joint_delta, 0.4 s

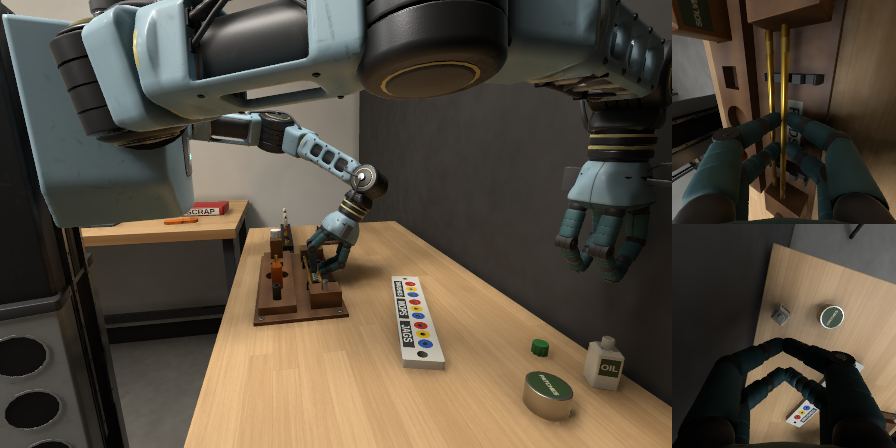R joints 101 52 -107 62 -80 86 8, 566 -419 152, 0 0 -100, -100 -1 0, 0, tips 18 -6 128, 19 4 126, -19 6 127, -19 -4 127. L joints 86 7 -111 74 -63 89 46, 369 21 33, -52 14 -84, 81 -23 -53, 2, tips 19 9 131, 19 -9 131, -19 -9 131, -19 8 131. Torso joints 673. Base. Camera 105 -625 309, 42 87 -25, 90 -43 -1

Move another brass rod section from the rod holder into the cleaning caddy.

R500500500500500500500505t500495502i500506502m500505502r500495502 L492497496491495495495498t500493497i500513494m500512495r500488495 B500500500
